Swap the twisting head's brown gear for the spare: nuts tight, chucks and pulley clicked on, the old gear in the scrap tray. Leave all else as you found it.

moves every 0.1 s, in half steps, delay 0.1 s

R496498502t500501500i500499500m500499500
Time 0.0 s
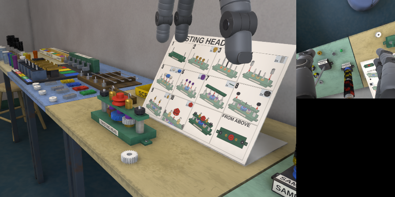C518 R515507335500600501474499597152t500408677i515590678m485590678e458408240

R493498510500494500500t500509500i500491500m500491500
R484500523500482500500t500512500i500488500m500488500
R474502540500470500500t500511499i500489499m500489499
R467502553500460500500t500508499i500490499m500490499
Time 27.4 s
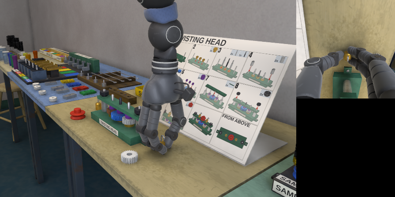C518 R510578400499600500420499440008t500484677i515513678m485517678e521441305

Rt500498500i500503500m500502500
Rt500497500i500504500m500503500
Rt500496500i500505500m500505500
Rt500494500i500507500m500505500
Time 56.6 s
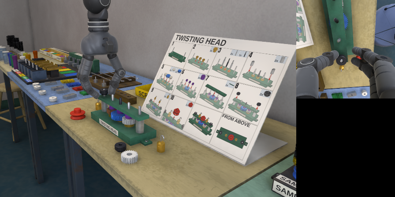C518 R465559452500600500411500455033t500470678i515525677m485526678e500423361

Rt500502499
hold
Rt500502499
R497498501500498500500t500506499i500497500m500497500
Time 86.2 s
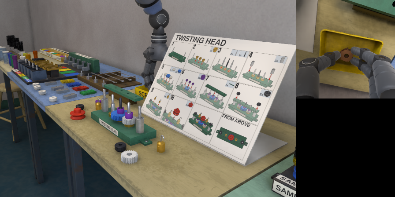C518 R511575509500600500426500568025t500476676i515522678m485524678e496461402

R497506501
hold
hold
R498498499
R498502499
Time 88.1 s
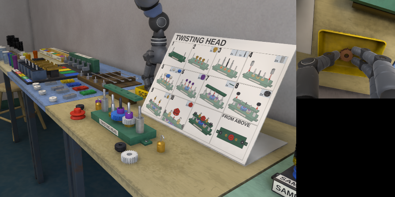C518 R511576509500600500427500568030t500473676i515525678m485527678e496462402

R491428492500498500500i500503500m500501500e481448494
R477420480500492500500t500499500i500502500e478424483
R461414467500488500500t500499500e486422467
R452420450500482500500i500501500
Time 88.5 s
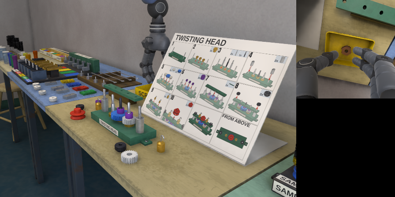C518 R509562507500600500425500566036t500470676i515528678m485529678e493450399

R446430437499476502500
R445444427499472502500
R446454417497470501500
R453464409497468501500
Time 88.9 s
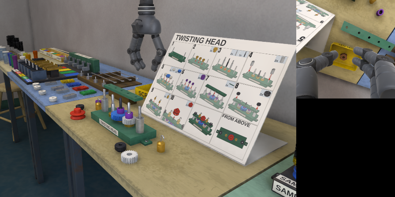C518 R498547495501600501416500554037t500469676i515529678m485529678e495436385

R461470402499466502500e522458416
R470478398498466503500e522462412
R478484393496464502500
R488494392496464502500
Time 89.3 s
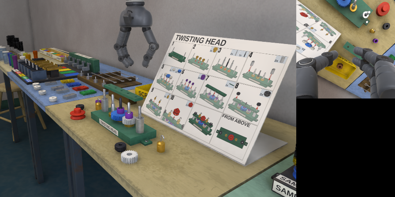C518 R490541475501600501405501532037t500469676i515529678m485529678e499426367

R495498391499464502500
R500504390499464502500e525486404
R502506391497464501500e518486407
R504508395497464501500e517494409
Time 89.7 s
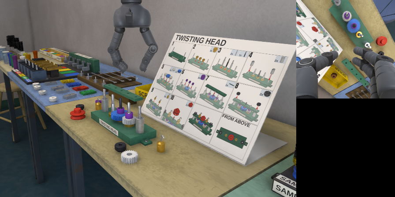C518 R489540452501600501400501506037t500469676i515529678m485529678e504421346

R506514396497466501500e518502407
R507518394497466501500e528518406
R506522396496466502500
R506528396497466501500
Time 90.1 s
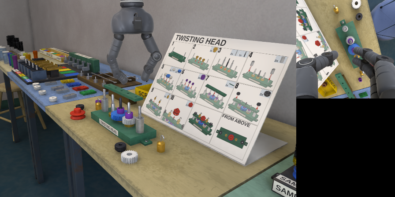C518 R491543429501600501402501481037t500469676i515529678m485529678e508421326

R502532398499466502500
R499536401499468502500e512524413
R497544404497470501500e512526422
R494550416498472499500e513530432
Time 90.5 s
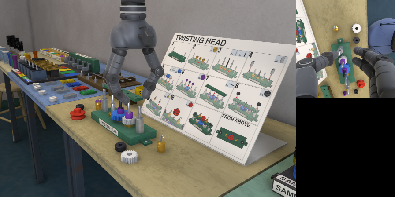C518 R492550407500600501410500457037t500469676i515529678m485529678e512426306

R494556430498476499500e516536447
R492554449497482501500e518536469
R493548468497488501500e518532485
R494536485e515524494
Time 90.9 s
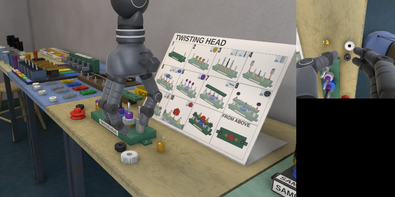C518 R491562392500600500418500442037t500469676i515529678m485529678e515432295

R495526493500498500500e511520497
R497512498
hold
hold
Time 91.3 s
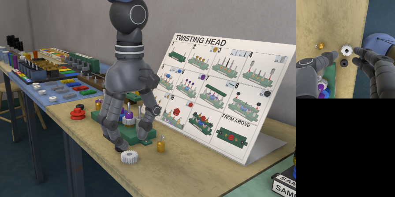C518 R491568390500600500420500440037t500469676i515529678m485529678e517436295

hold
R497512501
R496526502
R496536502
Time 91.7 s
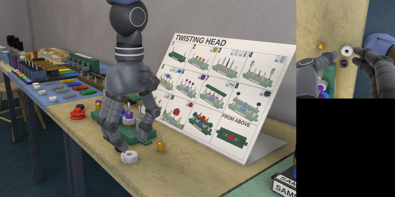C518 R491570390500600500420500440037t500469676i515529678m485529678e517436295

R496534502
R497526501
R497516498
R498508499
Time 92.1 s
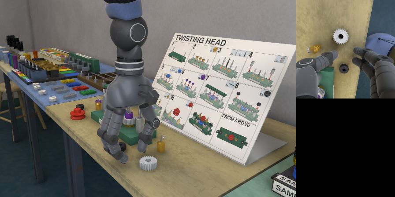C518 R490577390499600500420500440037t500469676i515529678m485529678e520441298

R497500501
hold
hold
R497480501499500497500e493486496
